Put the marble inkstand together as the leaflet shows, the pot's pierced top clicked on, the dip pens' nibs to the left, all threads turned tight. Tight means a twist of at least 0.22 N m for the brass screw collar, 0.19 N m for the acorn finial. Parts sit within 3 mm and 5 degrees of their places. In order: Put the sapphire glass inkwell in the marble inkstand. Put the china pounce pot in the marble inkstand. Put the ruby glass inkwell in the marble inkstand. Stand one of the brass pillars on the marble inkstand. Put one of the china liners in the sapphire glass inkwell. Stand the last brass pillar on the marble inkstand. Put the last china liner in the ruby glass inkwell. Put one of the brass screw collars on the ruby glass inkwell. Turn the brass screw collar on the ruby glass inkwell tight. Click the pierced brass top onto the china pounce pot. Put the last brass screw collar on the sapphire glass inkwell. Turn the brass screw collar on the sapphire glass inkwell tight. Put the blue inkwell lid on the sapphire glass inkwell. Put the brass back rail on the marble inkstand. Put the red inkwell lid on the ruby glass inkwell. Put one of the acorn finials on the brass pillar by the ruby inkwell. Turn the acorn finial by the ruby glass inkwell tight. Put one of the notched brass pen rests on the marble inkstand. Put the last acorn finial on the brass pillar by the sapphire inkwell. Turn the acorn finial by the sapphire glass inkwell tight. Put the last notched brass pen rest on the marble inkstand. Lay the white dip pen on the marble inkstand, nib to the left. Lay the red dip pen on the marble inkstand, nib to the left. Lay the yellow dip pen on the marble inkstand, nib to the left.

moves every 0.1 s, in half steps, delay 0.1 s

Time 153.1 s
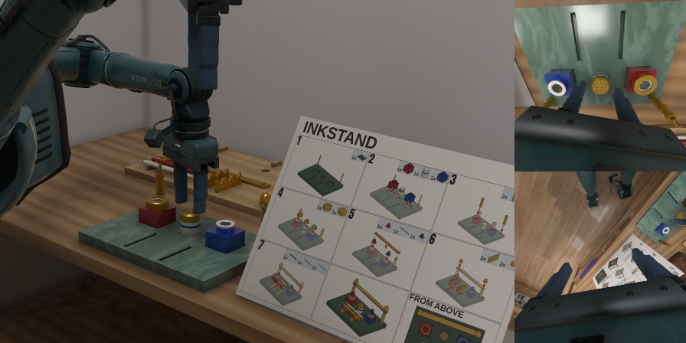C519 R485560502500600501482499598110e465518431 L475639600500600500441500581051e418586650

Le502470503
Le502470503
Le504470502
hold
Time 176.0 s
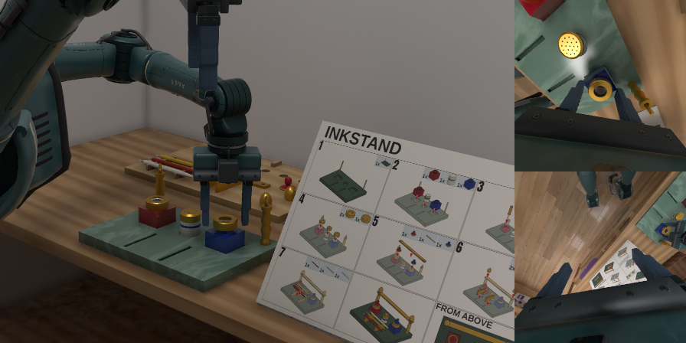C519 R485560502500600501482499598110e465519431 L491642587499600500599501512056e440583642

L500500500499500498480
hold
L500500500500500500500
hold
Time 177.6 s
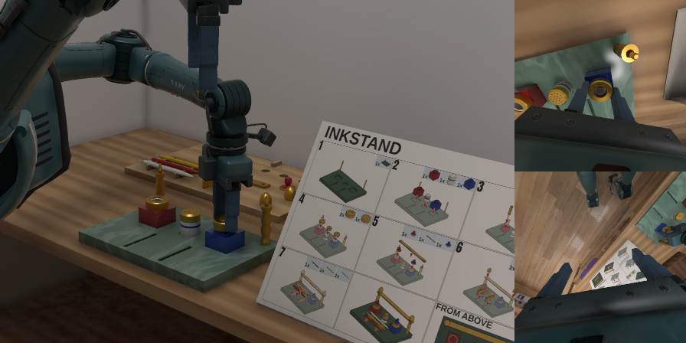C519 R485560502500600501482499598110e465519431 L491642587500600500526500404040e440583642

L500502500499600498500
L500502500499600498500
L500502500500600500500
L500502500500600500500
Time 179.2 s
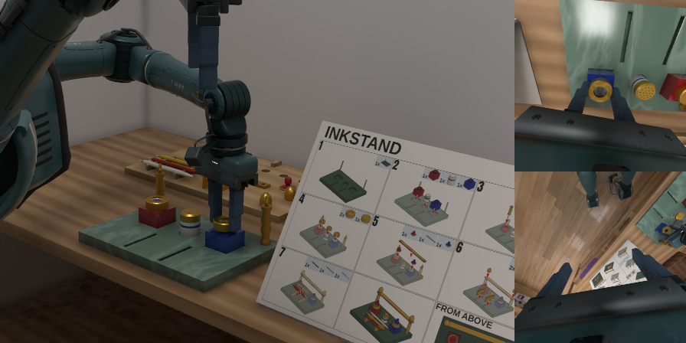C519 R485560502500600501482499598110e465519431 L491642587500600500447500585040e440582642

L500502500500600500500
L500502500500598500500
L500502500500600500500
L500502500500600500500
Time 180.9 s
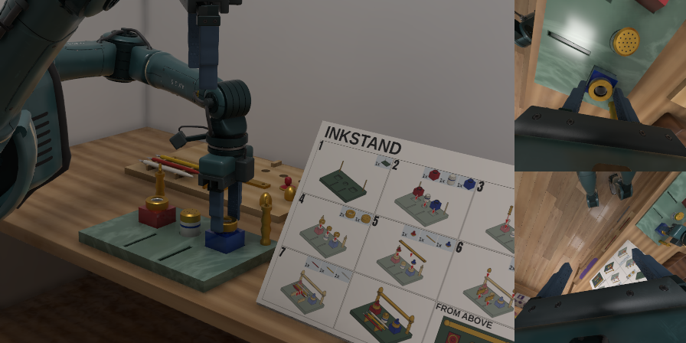C519 R485560502500600501482499598110e465519431 L491642587500600500525500597050e440583642

L500500500500390500500e498502501
L500500500500390500500
L500500500500388500500
L500502500500388500500
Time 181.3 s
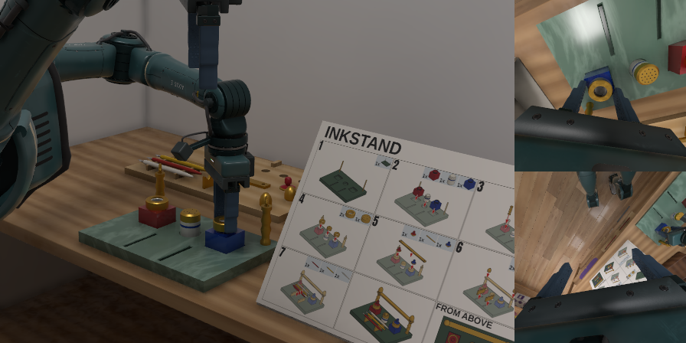C519 R485560502500600501482499598110e465519431 L491642587500600500448500585050e439584642

L500500500500388500500e500500500
L500500500500388500500
L500500500500388500500
L500500500500390500500
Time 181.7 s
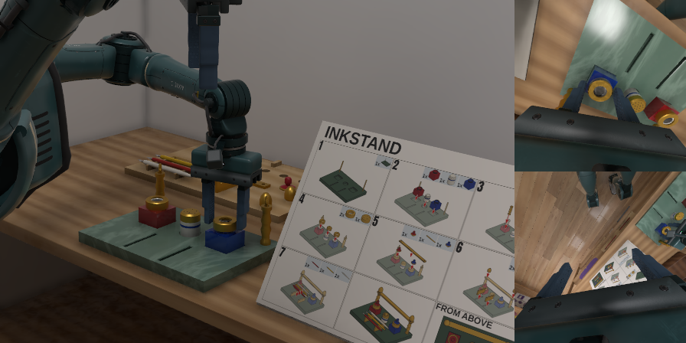C519 R485560502500600501482499598110e465519431 L491642587500600500403500522050e439584642

L500500500500388500500
L500500500500386500500
L500500500500388500500e500500500
L500500500500390500500
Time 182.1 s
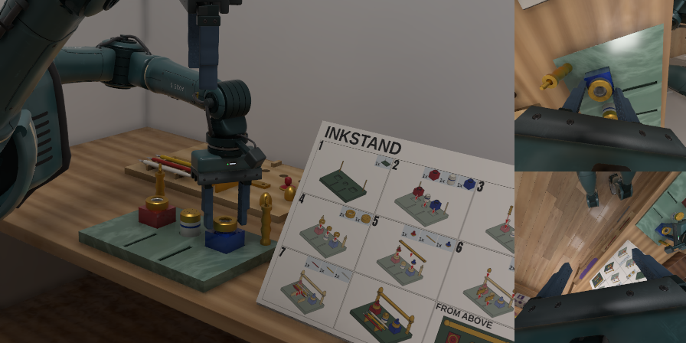C519 R485560502500600501482499598110e465519431 L491642587500600500417500445050e439585642

L500500500500390500500
L500500500500390500500
L500500500500388500500
L500500500501388502500
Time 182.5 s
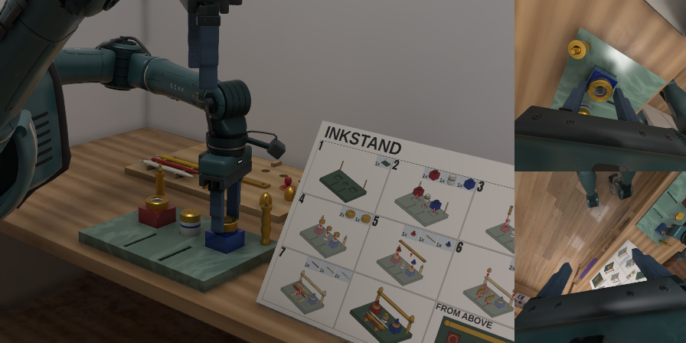C519 R485560502500600501482499598110e465519431 L491642587500600499480499402050e439587642

L500502500501388502500e502502499
L500500500502388499500
L500498500502388499500
L500500500500388500500
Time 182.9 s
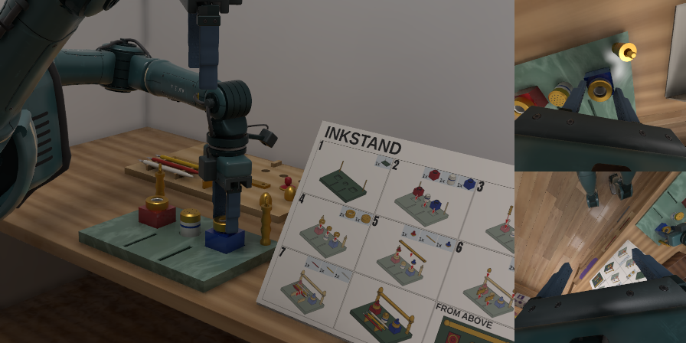C519 R485560502500600501482499598110e465519431 L491642587500600500557500418050e439588642

L500500500500390500500e500502500
L500502500500396500488
L500500500500434500500
L500500500500472500500
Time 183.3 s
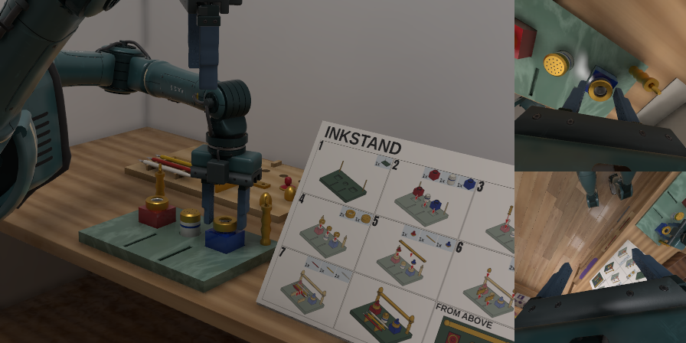C519 R485560502500600501482499598110e465519431 L491642587500600500598500479043e439588642

hold
hold
hold
L500500500500546500500
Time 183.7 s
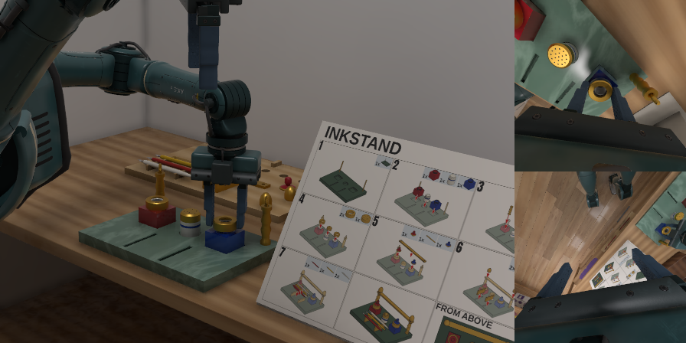C519 R485560502500600501482499598110e465519431 L491642587500600500599500484042e439588642

L500500500500590500500
L500500500500610500500
L500500500500612500500
L500500500500612500500
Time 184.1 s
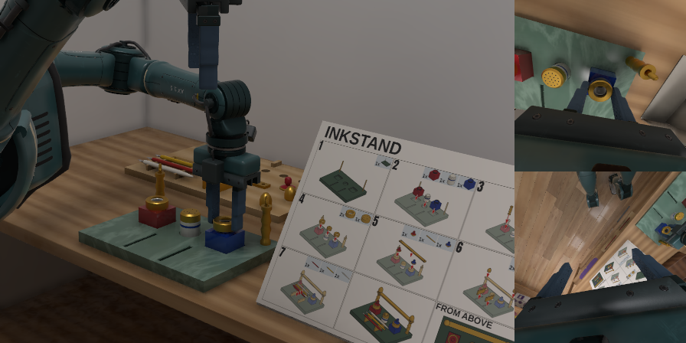C519 R485560502500600501482499598110e465519431 L491642587500600500565500424042e439588642

L500500500500612500500e503486501
L500500500500614500500
L500500500500612500500
L500500500500610500500
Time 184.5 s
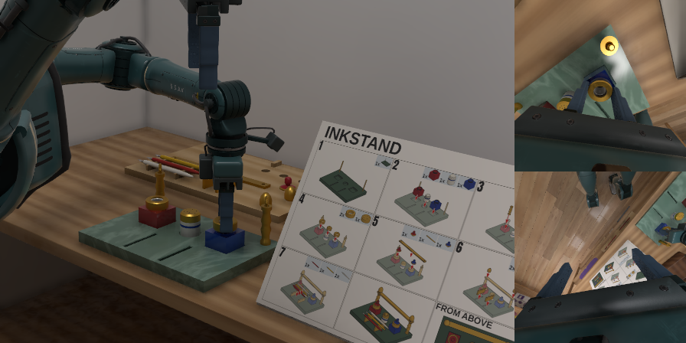C519 R485560502500600501482499598110e465519431 L491642587500600500490500400042e439586642

L500500500500610500500
L500500500500612500500
L500500500500614500500
L500500500500612500500
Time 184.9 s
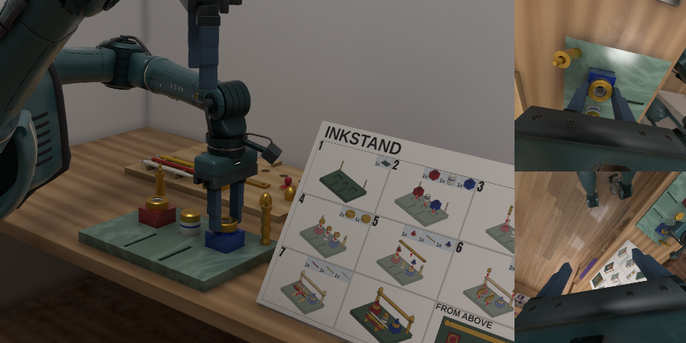C519 R485560502500600501482499598110e465519431 L491642587500600500422500437042e439586642

L500500500500612500500
L500500500500612500500e501488502
L500500500500612500500
L500500500500610500500
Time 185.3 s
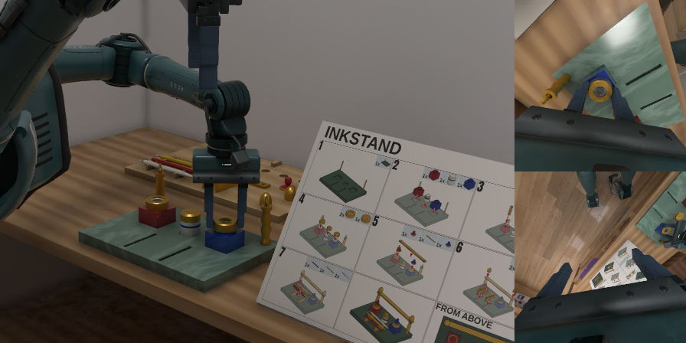C519 R485560502500600501482499598110e465520431 L491643587500600500401500512042e439584642

L500500500500612500500
L500500500500612500500
L500500500500610500500
L500500500500612500500
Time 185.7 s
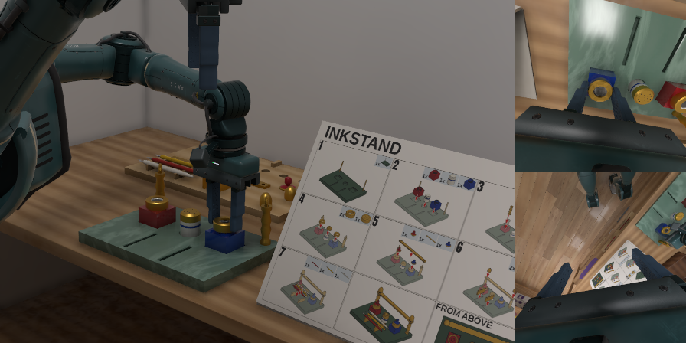C519 R485560502500600501482499598110e465520431 L491643587500600500439500579042e439584642

L500500500500614500500
L500500500500612500500e502492499
L500500500500610500500
L500500500500612500500
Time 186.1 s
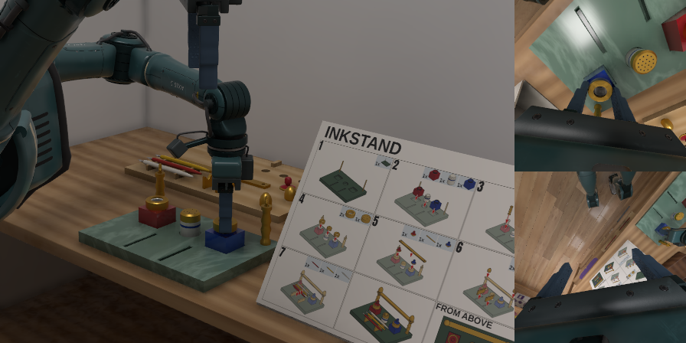C519 R485560502500600501482499598110e465519431 L491643587500600500514500599042e440582642

L500500500500606500510
L500500500500568500509
L500498500500528500500
hold
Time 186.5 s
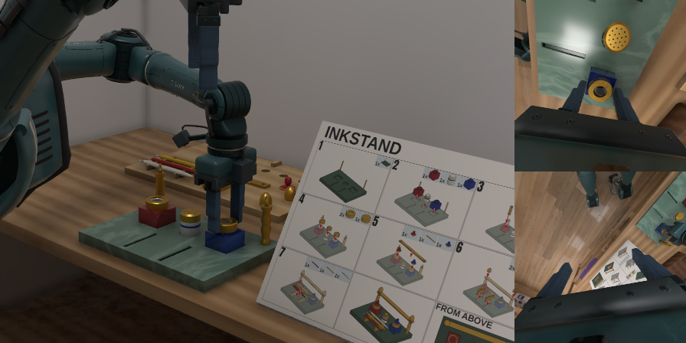C519 R485560502500600501482499598110e465519431 L491643587500600500561500579051e440582642

L500500500
hold
hold
L500500500500454500500
L500500500500410500500
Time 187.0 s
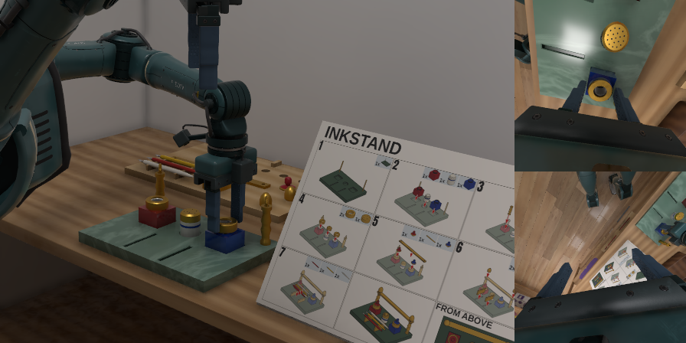C519 R485560502500600501482499598110e465519431 L491643587500600500552500585051e440582642

L500500500500388500500e502500499
L500500500500390500500
L500500500500388500500
L500500500500390500500
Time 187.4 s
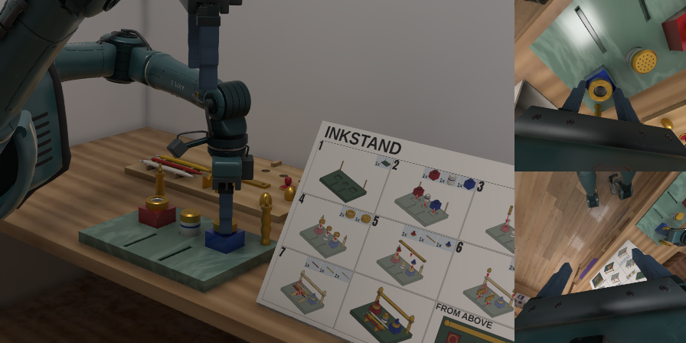C519 R485560502500600501482499598110e465519431 L491643587500600500475500597051e440583642

L500500500500388500500
L500500500500388500500e500500500
L500502500500390500500
L500500500500390500500
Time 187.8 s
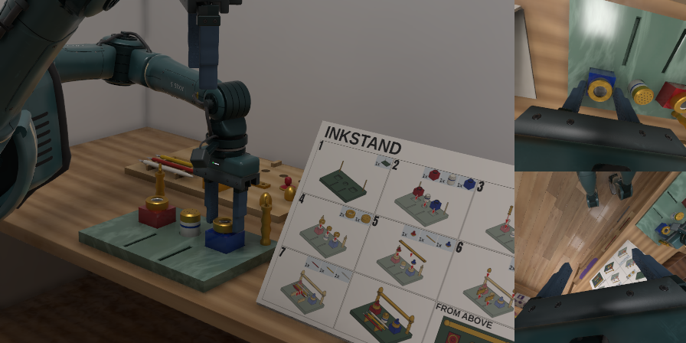C519 R485560502500600501482499598110e465519431 L491643587500600500413500550051e439584642

L500500500500388500500
L500500500500388500500
L500500500500388500500e500500500
L500500500500390500500
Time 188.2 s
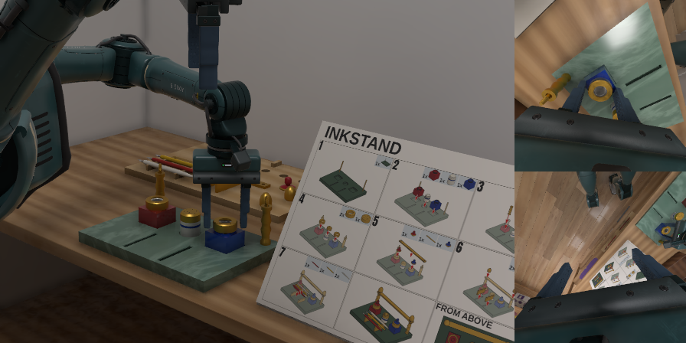C519 R485560502500600501482499598110e465519431 L491643587500600500404500471051e439585642

L500500500500390500500
L500502500500388500500
L500500500500388500500
L500500500500388500500
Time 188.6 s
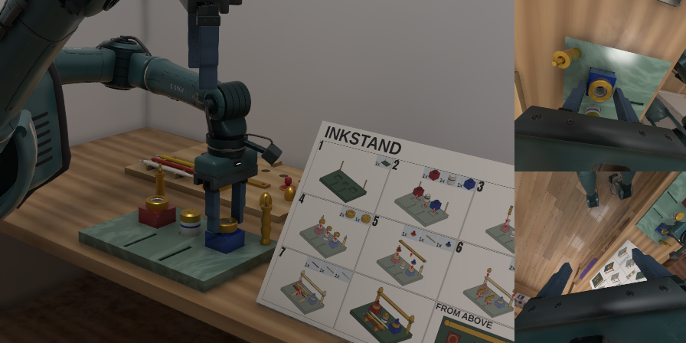C519 R485560502500600501482499598110e465519431 L491643587500600500453500412051e439586642

L500500500500388500500e502498499
L500500500501388502500
L500500500501390502500
L500500500502390499500
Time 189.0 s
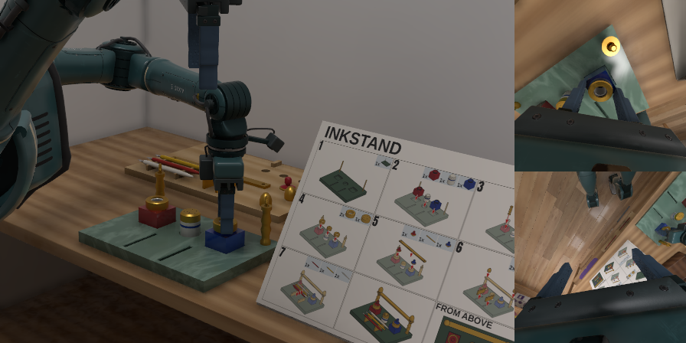C519 R485560502500600501482499598110e465519431 L491643587499600500531500405051e439587642

L500500500502390499500
L500500500500388500500
L500500500500388500500
L500502500500396500488
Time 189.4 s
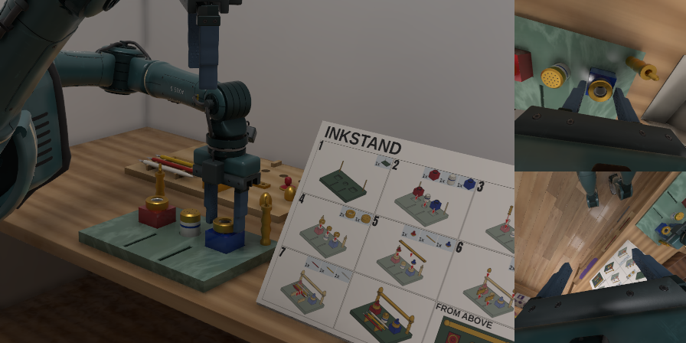C519 R485560502500600501482499598110e465519431 L491643587500600500590500456051e439589642

L499502498500432500500
L500500500e503496498
Le501490502
L500500500500500500500
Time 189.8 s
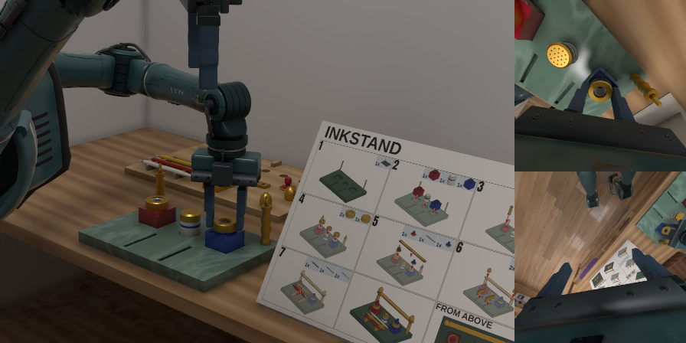C519 R485560502500600501482499598110e465519431 L491643587500600500599500484041e439588642

hold
hold
L500500500500544500500
L500500500500590500500
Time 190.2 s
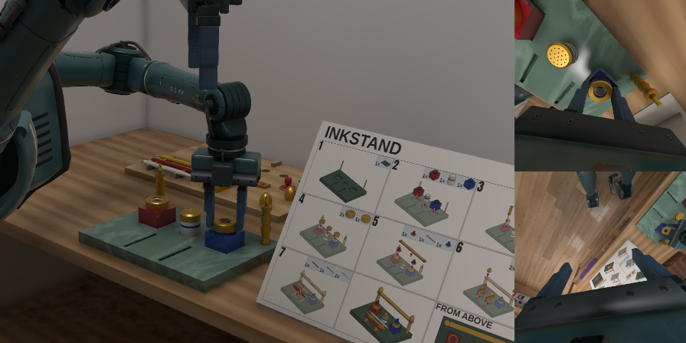C519 R485560502500600501482499598110e465519431 L491643587500600500597500474041e439588642

L500500500500610500500
L500500500500610500500
L500500500500612500500
L500500500500612500500
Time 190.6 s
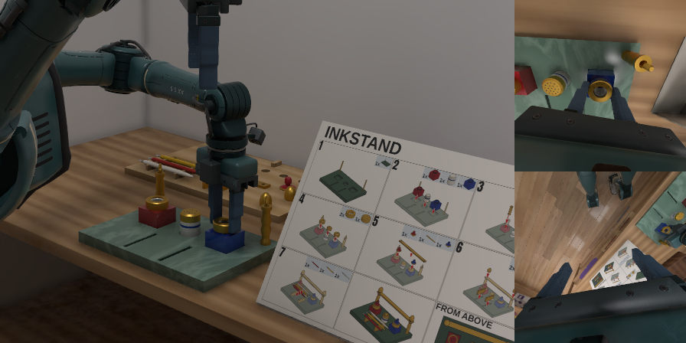C519 R485560502500600501482499598110e465519431 L491643587500600500550500413041e439588642

L500500500500612500500
L500500500500614500500
L500500500500612500500e499488503
L500500500500612500500
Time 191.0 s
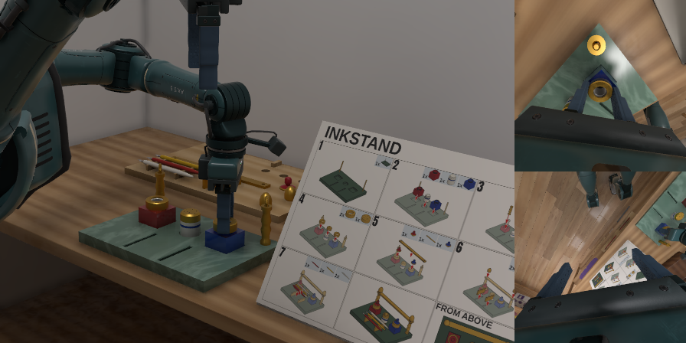C519 R485560502500600501482499598110e465519431 L491643587500600500472500404041e439586642

L500500500500612500500
L500500500501614502500
L500500500501612502500
L500500500500610500500
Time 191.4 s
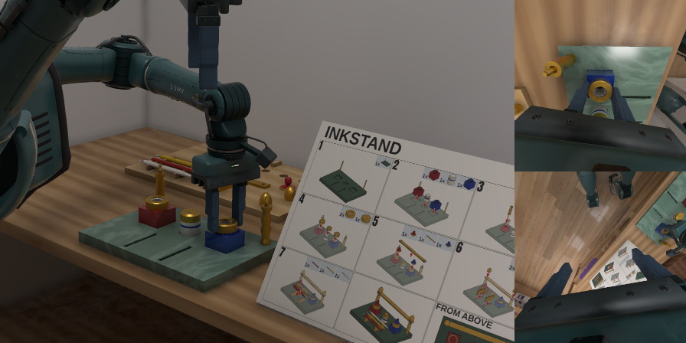C519 R485560502500600501482499598110e465519431 L491643587500600501412500453041e440585642

L500500500498612501500
L500500500498612501500
L500500500500612500500e499488503
L500500500500612500500
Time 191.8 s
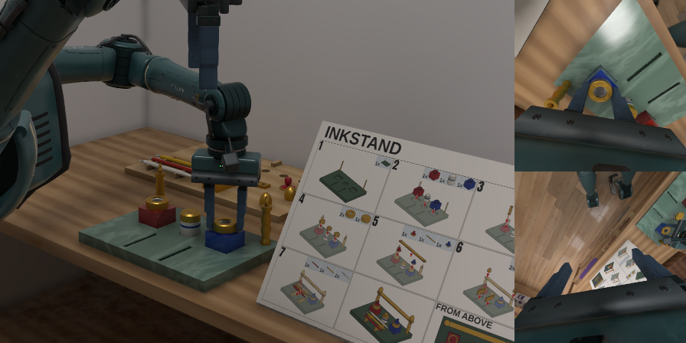C519 R485560502500600501482499598110e465519431 L491643587500600500405500531041e439584642

L500500500500612500500
L500500500500612500500
L500500500500612500500
L500500500500612500500
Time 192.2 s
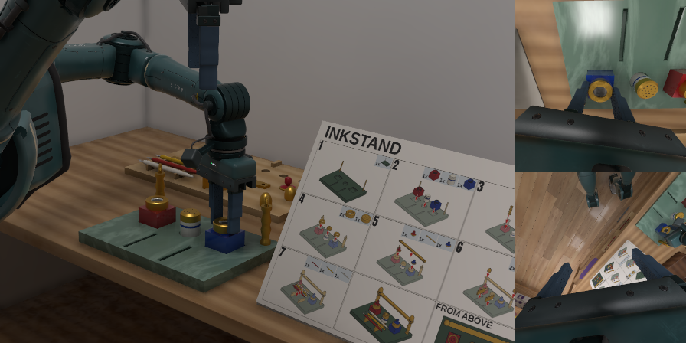C519 R485560502500600501482499598110e465519431 L491643587500600500456500590041e439583642

L500500500500612500500
L500500500500612500500
L500500500500612500500
L500500500500606500510e503490498
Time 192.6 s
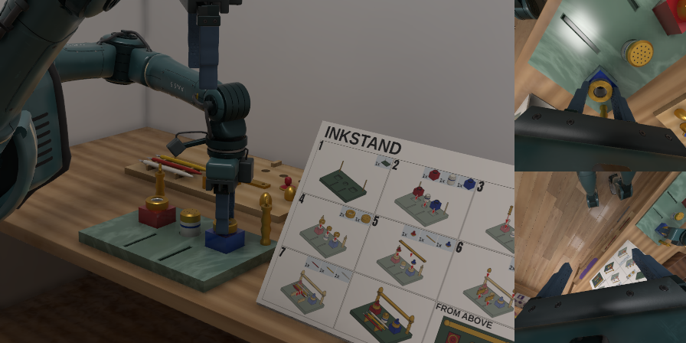C519 R485560502500600501482499598110e465519431 L491643587500600500534500594041e439583642

L500498500500566500500
L500500500500526500500
hold
hold
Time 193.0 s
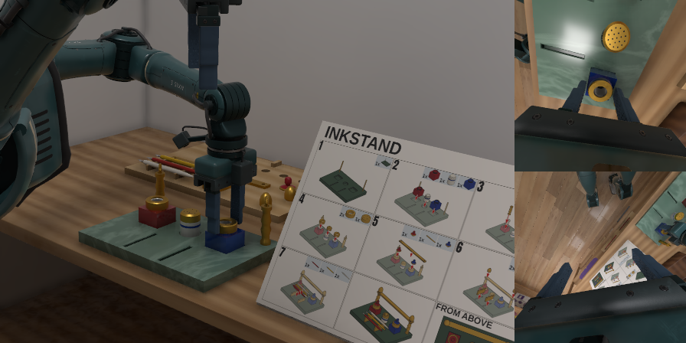C519 R485560502500600501482499598110e465519431 L491643587500600500561500580051e440582642

hold
L500500500501456502500
L500500500501410502500
L500500500500390500500
L500500500500388500500
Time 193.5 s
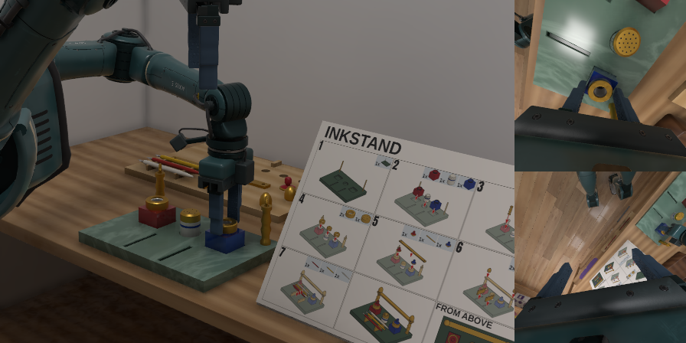C519 R485560502500600501482499598110e465519431 L491643587499600500525500597051e440583642

L500500500500388500500
L500500500500386500500e502500499
L500500500500386500500
L500498500500388500500
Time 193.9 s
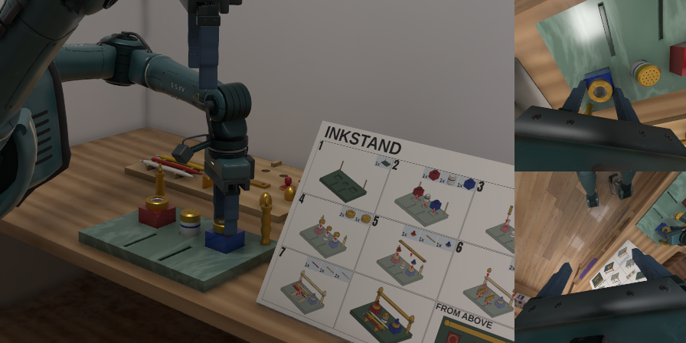C519 R485560502500600501482499598110e465519431 L491643587499600500447500585051e440584642

L500498500500390500500
L500500500500390500500
L500502500500390500500e498500501
L500500500500388500500
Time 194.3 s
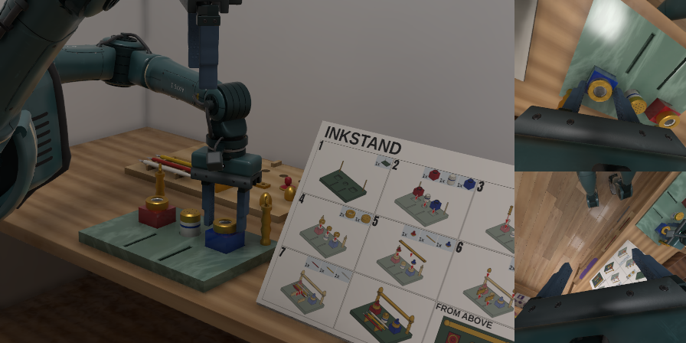C519 R485560502500600501482499598110e465519431 L491643587500600499402500522051e439585642

L500500500500386500500
L500500500500388500500
L500500500500388500500
L500500500500388500500
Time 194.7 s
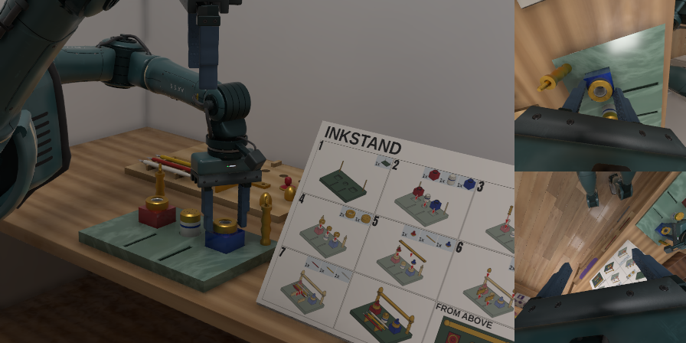C519 R485560502500600501482499598110e465519431 L491643587500600499417500445051e439586642

L500500500500388500500e500500500
L500500500500390500500
L500500500500388500500
L500500500501388502500
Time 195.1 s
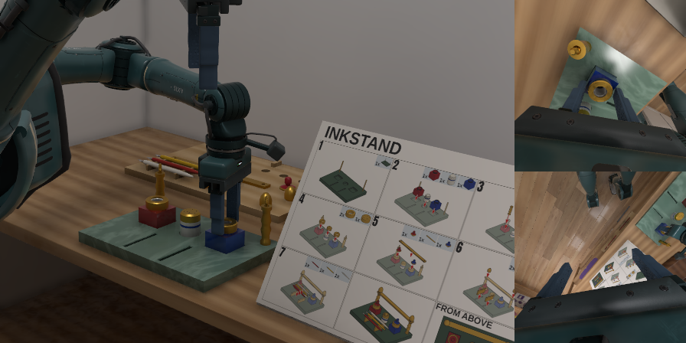C519 R485560502500600501482499598110e465519431 L491643587500600499481499402051e439586642

L500500500501388502500
L500500500500388500500
L500500500502390499500e500502500
L500500500502388499500
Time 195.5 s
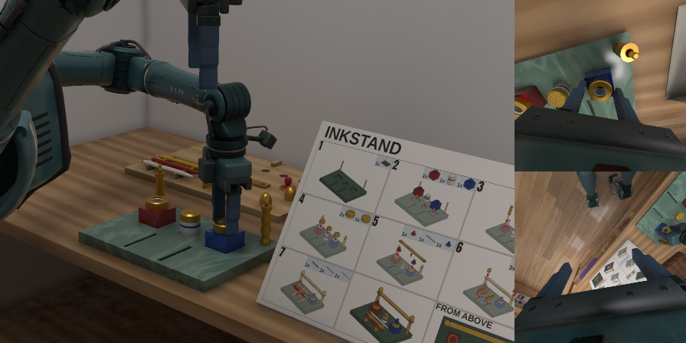C519 R485560502500600501482499598110e465519431 L491643587500600500558500419051e439588642

L500500500500390500500
L500500500498396501485
L500500500500432500500
L500500500500474500500
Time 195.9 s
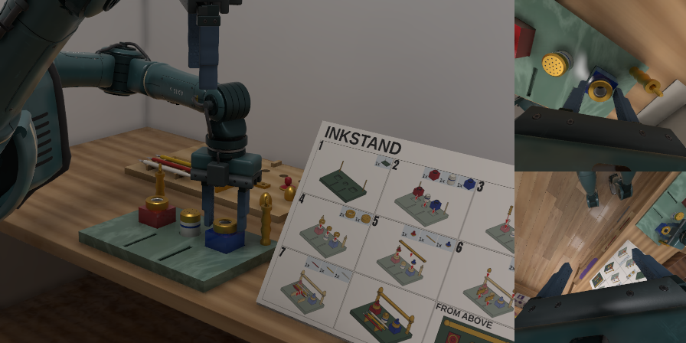C519 R485560502500600501482499598110e465519431 L491643587500600500598500480042e439589641

hold
hold
L500500500500500500494
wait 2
L500500500500544500500
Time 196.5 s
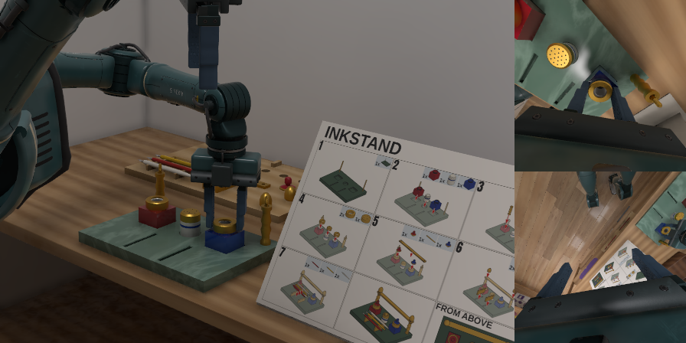C519 R485560502500600501482499598110e465519431 L491643587500600500599500485041e439589642

L500500500500590500500e501488502
L500500500500610500500
L500500500500610500500
L500500500500610500500
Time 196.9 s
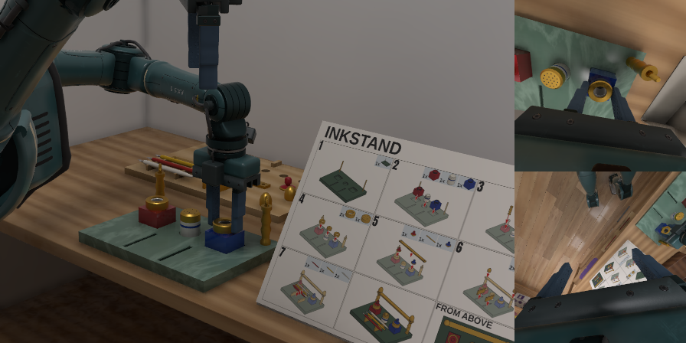C519 R485560502500600501482499598110e465519431 L491643587500600500566500425041e439588642

L500500500500612500500
L500500500500612500500
L500500500500612500500
L500500500500610500500
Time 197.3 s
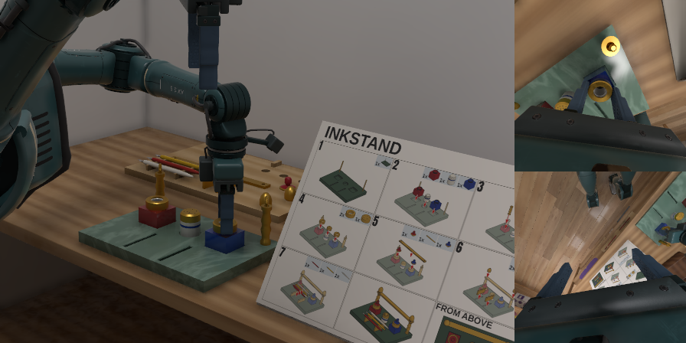C519 R485560502500600501482499598110e465519431 L491643587500600500492500400041e439587642

L498500501500610500500e502492499
L498500501500612500500
L498500501501612502500
L500500500501610502500
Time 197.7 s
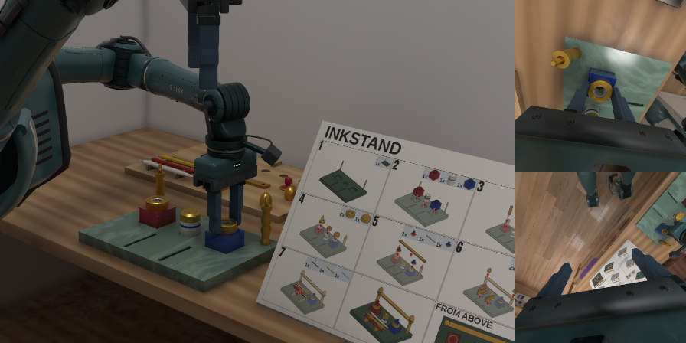C519 R485560502500600501482499598110e465519431 L491643587500600500424500435041e439586642

L500500500501610502500
L500500500500610500500
L500500500498610501500e501488502
L501500502498610501500
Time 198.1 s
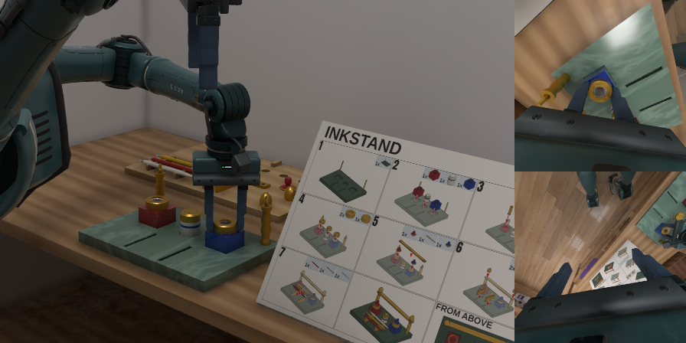C519 R485560502500600501482499598110e465519431 L491643587500600500400500508041e439585642

L500500500500612500500
L500500500500610500500
L500500500500608500500
L500500500501592502500
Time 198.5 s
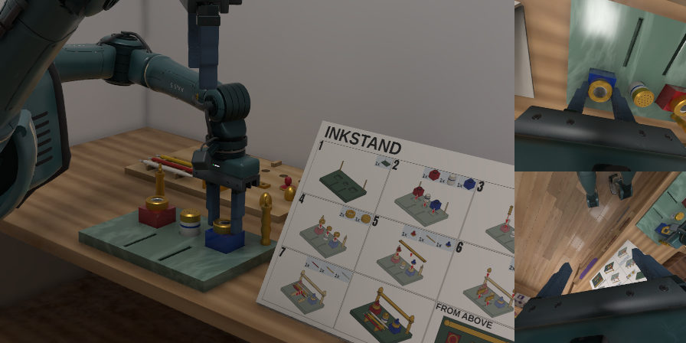C519 R485560502500600501482499598110e465519431 L491643587500600499435500576041e439584642

L501500502500576500500
L501500502500566500500
L501500502500560500500
L500500500500542500500
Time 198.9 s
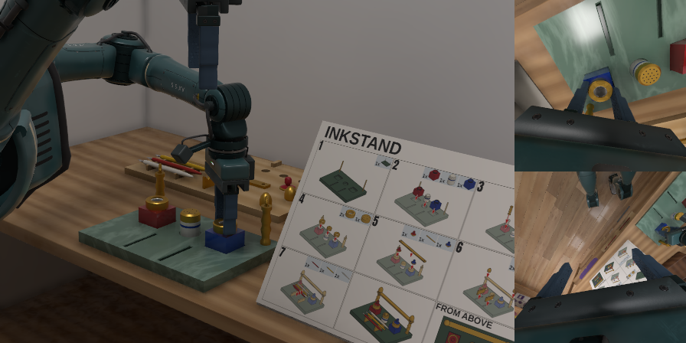C519 R485560502500600501482499598110e465519431 L491643587500600500479500598042e440583642

hold
hold
hold
L500500500500502500515
hold
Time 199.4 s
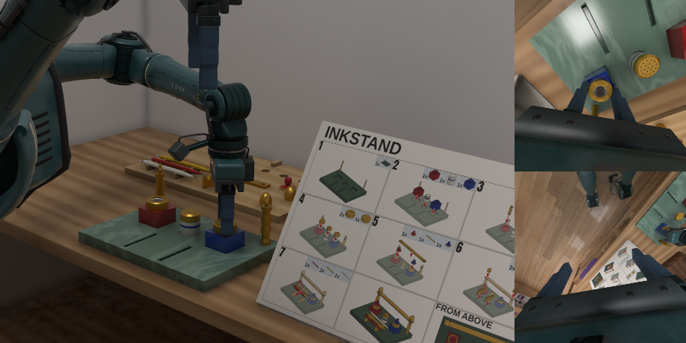C519 R485560502500600501482499598110e465519431 L491643587500600500486500599041e440583642

hold
hold
L500498500
L500492500
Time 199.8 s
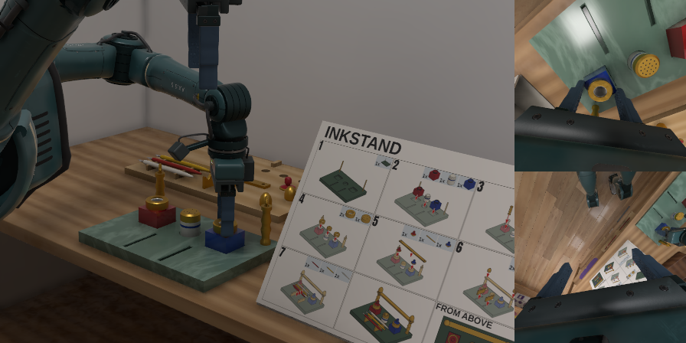C519 R485560502500600501482499598110e465519431 L491643587499600500486500599057e440583642

L500478500
L499458503
L506446513502496499472
L517442532502490499500e491468508
